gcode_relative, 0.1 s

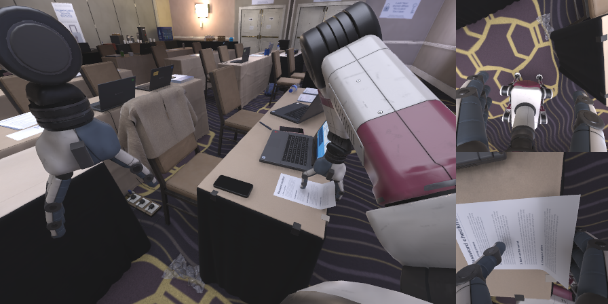R 410 -614 24, 6 3 -100, -88 -47 -7, 85, tips 0 -52 145, 23 51 147, 0 51 147, -23 51 147. L 531 -22 270, 0 0 -100, 0 -100 0, 126, tips 0 76 145, 23 -74 147, 0 -74 147, -23 -74 147. Camera 218 -53 520, 67 -50 -55, -60 -80 0

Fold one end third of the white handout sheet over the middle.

T1 G91 G1 X0.0 Y0.0 Z0.0 A0.0 B0.0 C0.0 S94.5
